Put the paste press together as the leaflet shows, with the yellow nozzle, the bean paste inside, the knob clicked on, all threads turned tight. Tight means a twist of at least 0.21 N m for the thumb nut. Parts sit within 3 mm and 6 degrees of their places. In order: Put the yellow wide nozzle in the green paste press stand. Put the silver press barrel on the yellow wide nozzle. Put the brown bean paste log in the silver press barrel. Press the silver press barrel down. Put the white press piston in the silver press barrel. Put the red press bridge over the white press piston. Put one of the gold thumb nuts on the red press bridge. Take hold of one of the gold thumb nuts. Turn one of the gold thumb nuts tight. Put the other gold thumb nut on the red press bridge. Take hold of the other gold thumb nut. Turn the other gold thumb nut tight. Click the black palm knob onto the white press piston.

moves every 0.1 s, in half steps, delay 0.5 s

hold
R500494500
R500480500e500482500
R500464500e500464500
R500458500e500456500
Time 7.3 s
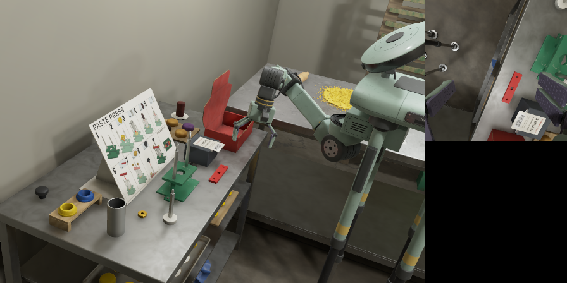C527 R555663573489599489401489500120e594631660

R500460500e500458500
R500470500e500466502
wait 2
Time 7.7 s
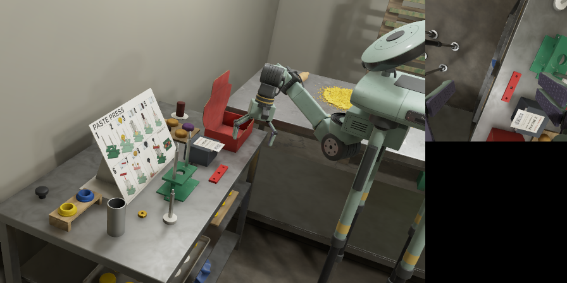C527 R555659573489599488401488500120e594627660

hold
hold
hold
R486502498501500504460
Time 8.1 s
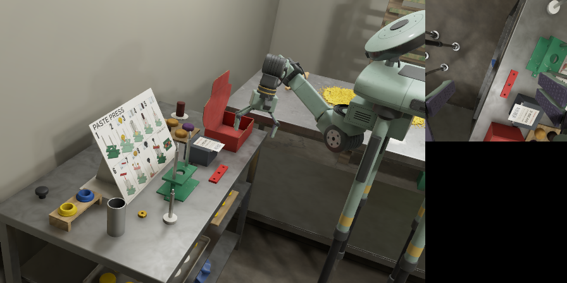C527 R555653573489599489401488500120e594620660

R469504494501502510460
R454506491503502518460
R444508490501502524460
R438510491502502528460
R440510491502504528464
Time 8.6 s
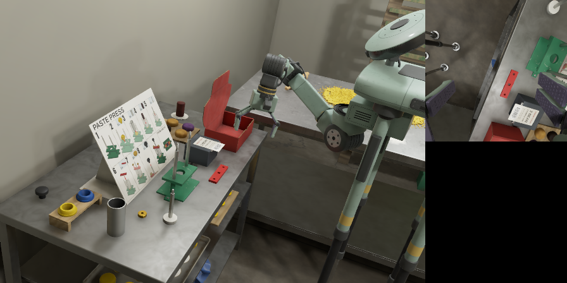C527 R555653573488599489401488500120e594620660

R448508491501502522500e481516493
R461504494502502516500e471532494
R479502497e479524495
R493500497501500504500e494508499
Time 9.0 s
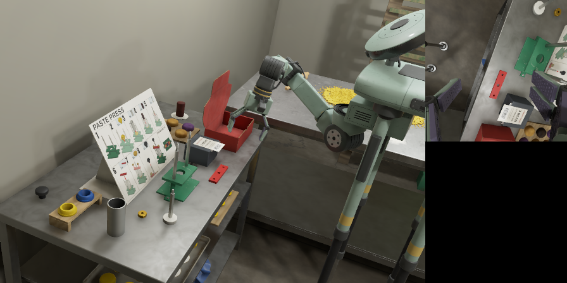C527 R545654571475596490403475501097e592619658

R500500500
hold
hold
hold
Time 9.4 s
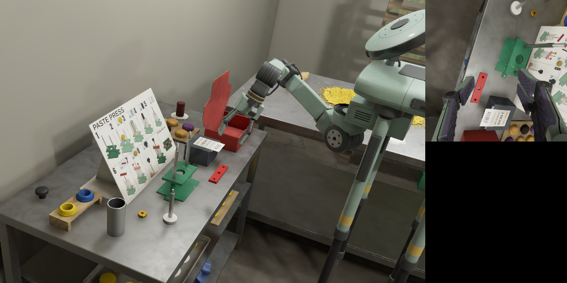C527 R535656570462592492408462502066e588623656

B500501500
B500503499
B500507499
B500512498
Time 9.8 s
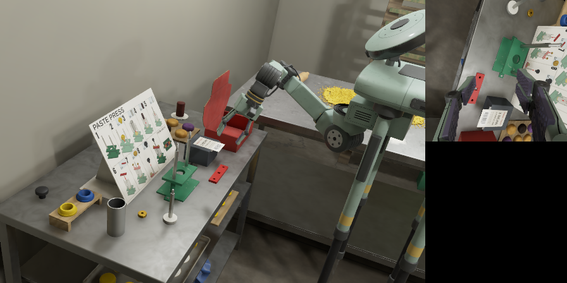C527 R534656569461592492408461502066e588623656

B500516497
B500519496
B500522496
B499525495
B499529494
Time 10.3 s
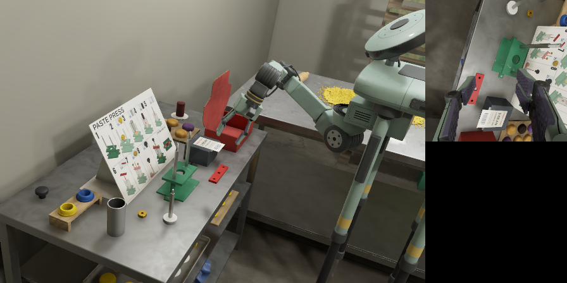C527 R533656568461592492408461502066e587623654

B500532494
B500535493
B500537493
B500539492
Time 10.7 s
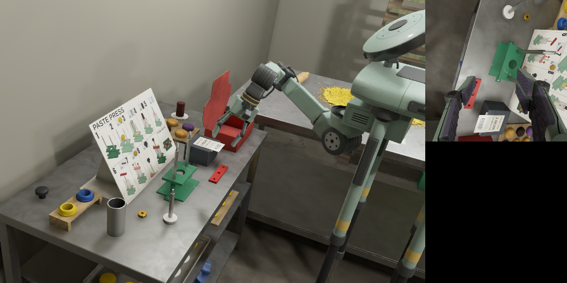C527 R529656563461592493408461503066e583623648

B500540492
B500542492
B500544492
B499544491
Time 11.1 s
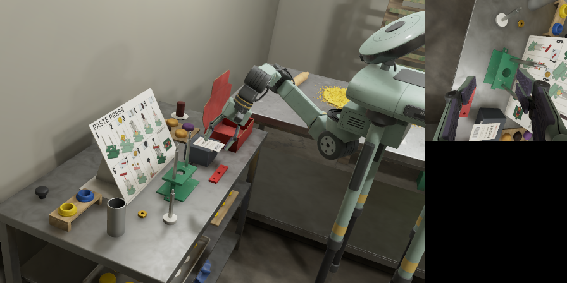C527 R521656554461592494408461505066e577623638

B499545491
B500544491
B500545491
B500544491
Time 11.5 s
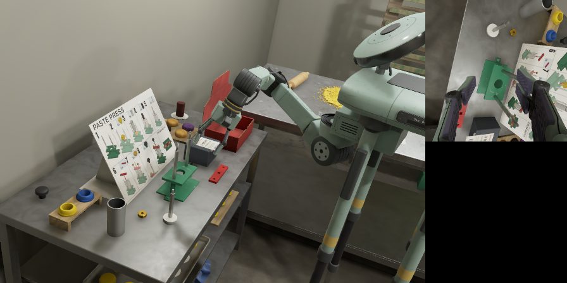C527 R512656543460592495408461507066e569623625

B500544492
B500542492
B499541492
B499539492
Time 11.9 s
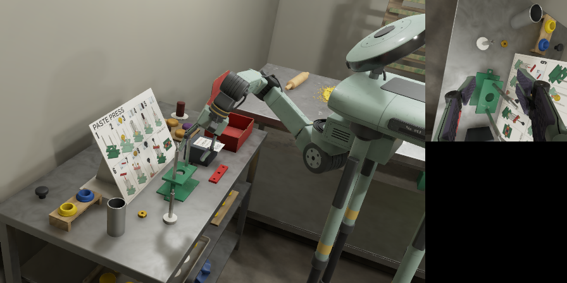C527 R501656532460592496408461510066e560623612

B500537493
B500534494
B500531494
B500529494
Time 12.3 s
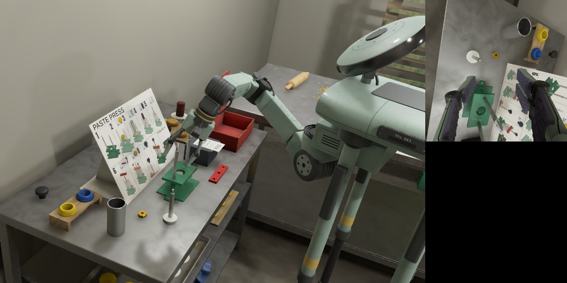C527 R490656521460592497409461512066e552623600

B500526495
B500522496
B500518496
B500515497
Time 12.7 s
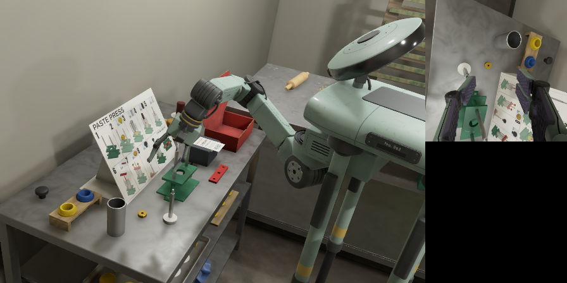C527 R481656512460592498409461514066e544623590

B499512498
B499508499
hold
hold
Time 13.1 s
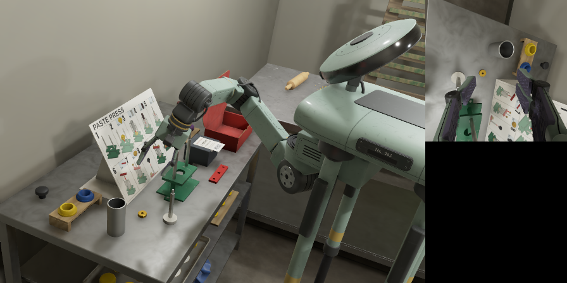C527 R474656506460592498409461515066e539623584

R484508501499500498500
R466518500501500496500
R442530501500500494500
R423538501500502492500
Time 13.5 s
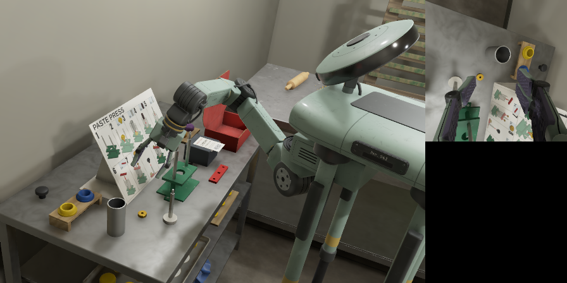C527 R472656503460592498409461516066e538623581

R413544501
R408546501499502498500
R404546502
R402548501499502502500
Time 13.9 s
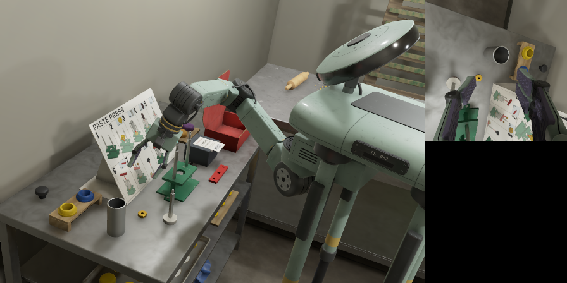C527 R467659503462593499408463516066e534625579

R404548500500502494500
R406548501501502483500
R408550501503502474500
R418552500501502470500
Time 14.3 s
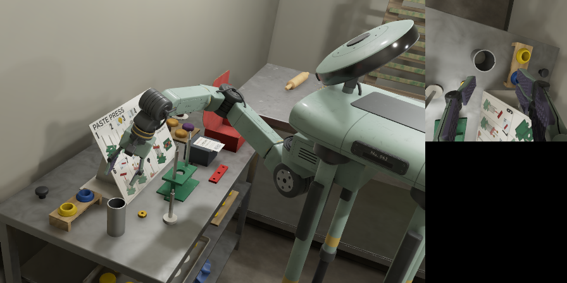C527 R448668504467594498407467517066e523629572

R429560501501502470500
R440568502500502473500
R465560500501500483500
R483546499501500491500
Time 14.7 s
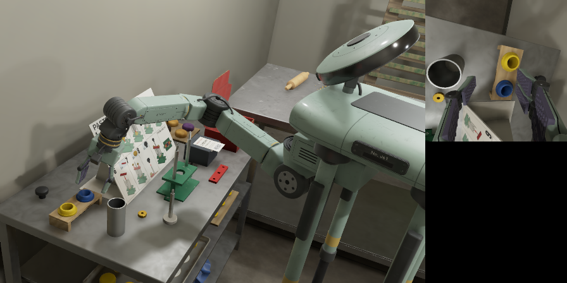C527 R427679504476597499405477519066e510635558

R494524500
R498510499
hold
hold
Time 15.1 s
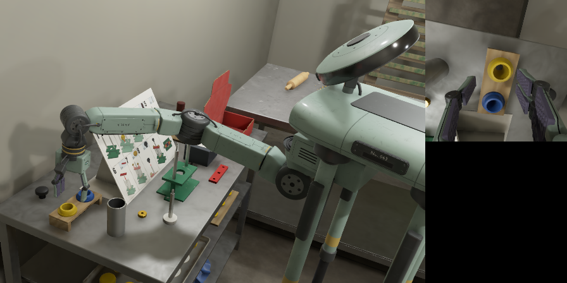C527 R413692505498600499402498520066e498642536

R501508502
R501516504
R501520502
R500516500
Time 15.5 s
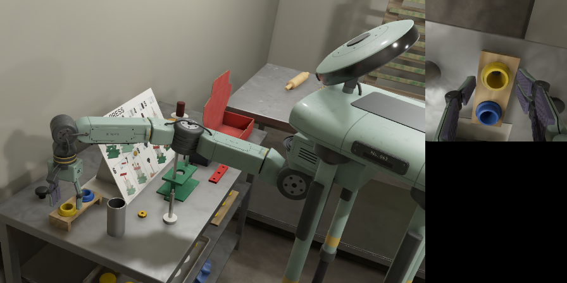C527 R412697504500600500402501520066e497644534

R500510500
R500506500
hold
hold
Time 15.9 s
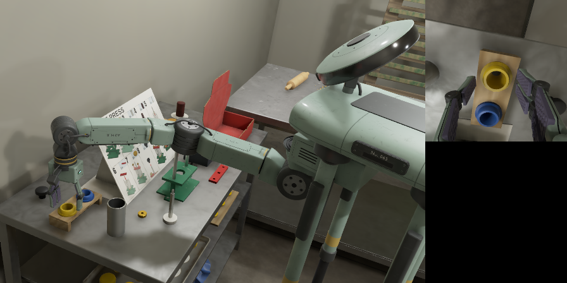C527 R412699505500600500402500520066e497645535

R500500500500500500476
hold
hold
hold
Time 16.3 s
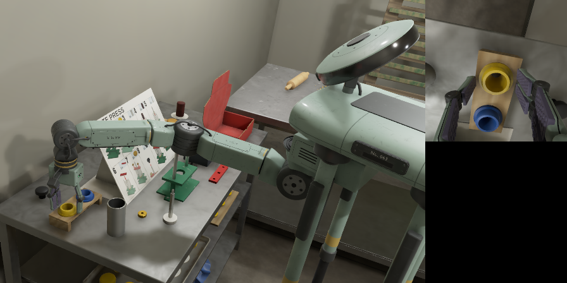C527 R412701505500600500402500520066e497646535

hold
hold
hold
hold
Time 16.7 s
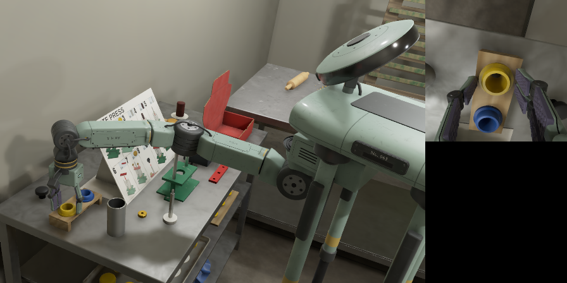C527 R412701505500600500402500520055e497646535

R500502500500500500495
hold
hold
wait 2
R500484500
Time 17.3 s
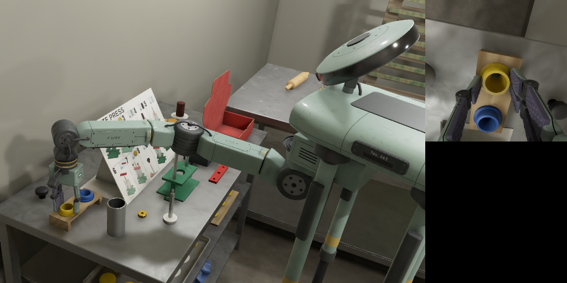C527 R412701505500600500402500520045e497646535

R500462500
R502430501501502504500
R505410503500506508500
R512402511499510517500
R521406521497514526500
R532418528497514530500e553464599
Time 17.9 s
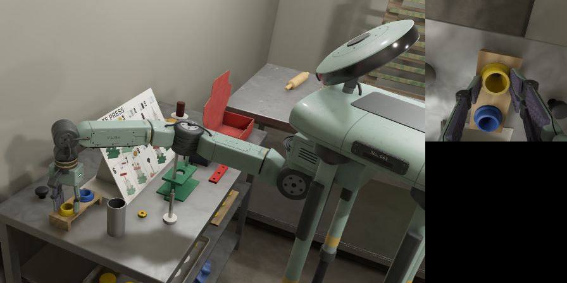C527 R412699505500600500402500520045e497644535

R539434532497512532500
R550444539498514534500
R560452546497516530500
R572458558497518524500
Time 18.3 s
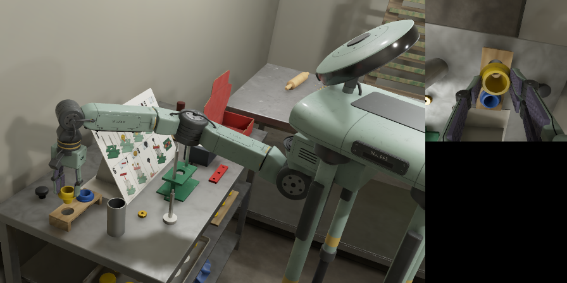C527 R414680506490599500404490525045e503633545

R577466562496520516500
R582470563496520507500
R586470568496522499500
R585470566496522495500
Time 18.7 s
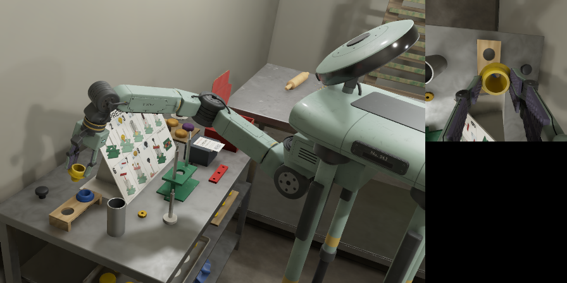C527 R424666514465594502412467535045e519628567

R583470567498522494500e574490538
R585470566498522494500
R585470566496522493500
R582468565496522487500
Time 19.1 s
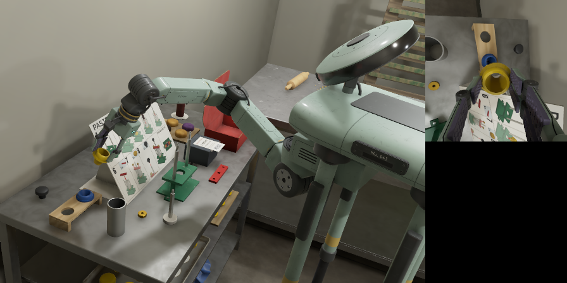C527 R441658527455589505423458548045e538624581

R582470563494520479500
R579472562492520473500
R574476557489518470500
R576480558486516467500
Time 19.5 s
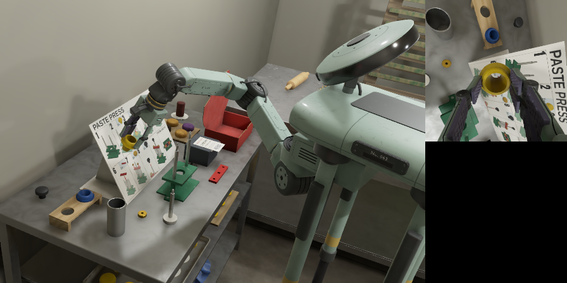C527 R459651541459590510431461561045e555621589

R576492556486514467500
R565524549487514472500
R551552539489512478500e540508509
R530558524492510486500e533504505
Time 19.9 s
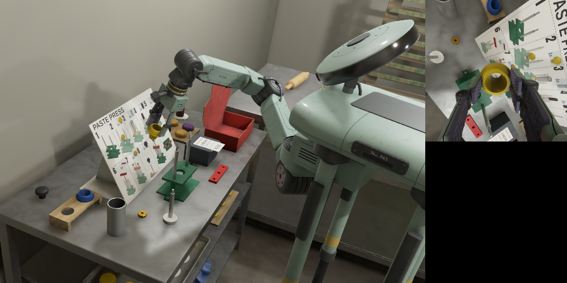C527 R477645554474596511436474573045e566618591

R513544509496506493500
R502526501
hold
hold
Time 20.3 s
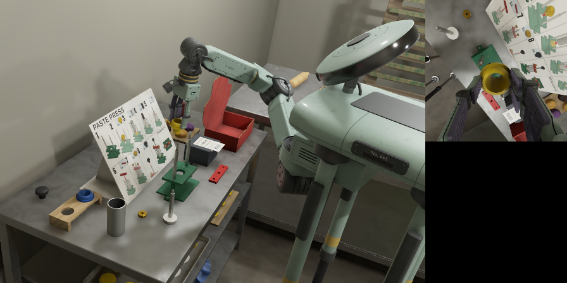C527 R492647565495600503442495581045e575620593

hold
R502516499
R504536499
R502560501
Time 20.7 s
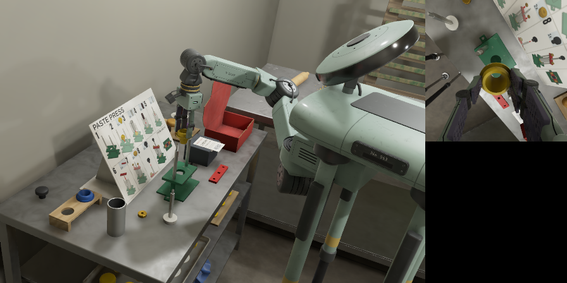C527 R495655567500600500444500583045e577621594

R501576502
R500584500
R499584498
R500576500
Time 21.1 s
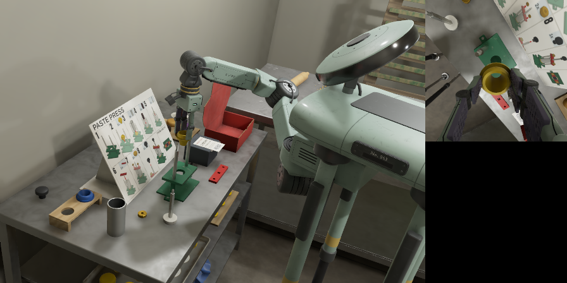C527 R495659567500600500444500583045e578623594

R500566500
R500552500
R500540500
R500532500
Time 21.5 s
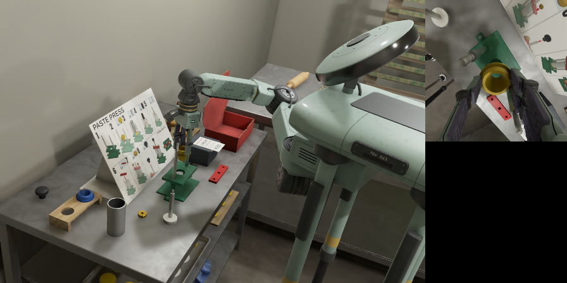C527 R495677567500600500444500583045e579631597

R500526500
R500516500
R500506500500500500511
hold
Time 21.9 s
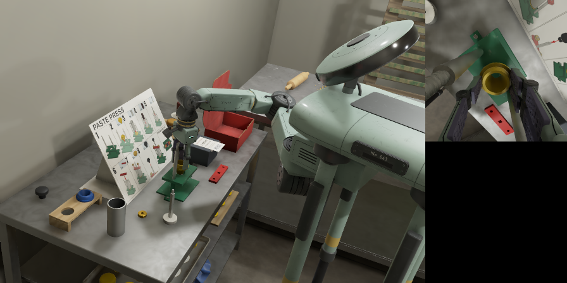C527 R495689567500600500444500583045e579637599

R500502500
hold
hold
hold
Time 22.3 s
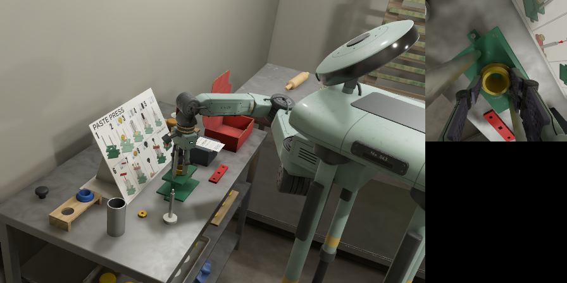C527 R495693567500600500444500583045e579639599

R500482500
R500462500
R500434500
R500416500
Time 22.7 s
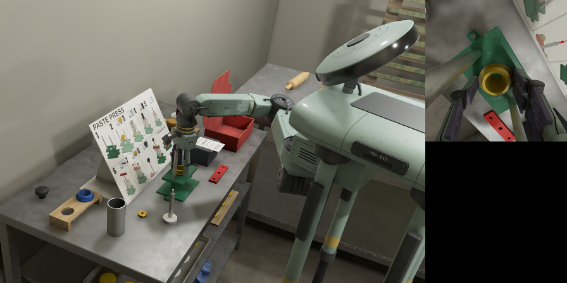C527 R495693567500600500444500583057e579639599

R500402500
R500396500500500500500
R500394500
R497396497500502500500
